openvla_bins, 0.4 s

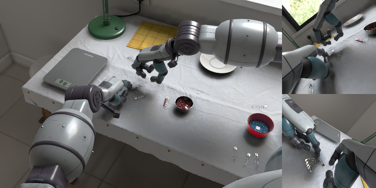R 28 -56 1208, -5 69 72, -85 -41 33, 7, tips 24 39 133, 26 78 135, 9 54 93. L -86 35 1175, 8 50 86, -34 83 -44, 0, tips 44 -95 117, 40 -136 149, 8 -50 80. Camera 877, 1 -68 -73

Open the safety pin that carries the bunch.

128 128 128 128 128 128 14 128 128 128 128 128 128 128 128 128 128 130 130 128 127 129 0 128 128 128 128 128 128 128 128 128
